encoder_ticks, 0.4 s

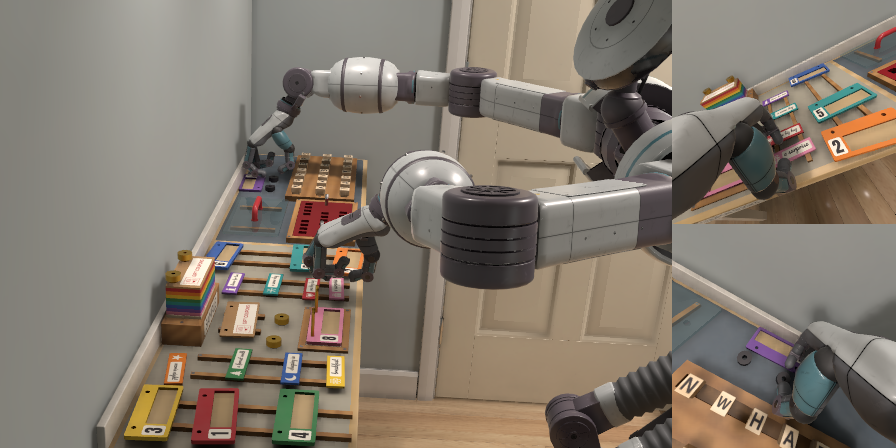R joints 123 60 -89 54 101 -66 -9, 865 -635 17, -23 13 -96, 97 6 -23, 15, tips 24 33 133, 26 83 135, 9 54 93. L joints -47 136 77 130 50 -76 100, 657 45 30, 1 -14 -99, -100 -7 0, 16, tips 24 -33 133, 26 -84 135, 8 -54 93. Torso joints 278. Base. Camera 616 1489 681, 3 -94 -35, -100 -5 4
3449,2730,1038,2659,3200,1302,1948,15,24,33,133,26,83,135,9,54,93,1509,3594,2929,3527,2615,1182,3186,16,24,-33,133,26,-84,135,8,-54,93,278,0,0,2048

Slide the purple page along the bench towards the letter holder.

3441,2729,1040,2655,3199,1308,1943,16,24,32,133,26,83,135,9,54,93,1509,3594,2929,3526,2615,1183,3186,16,24,-33,133,25,-83,135,8,-54,93,278,0,0,2048
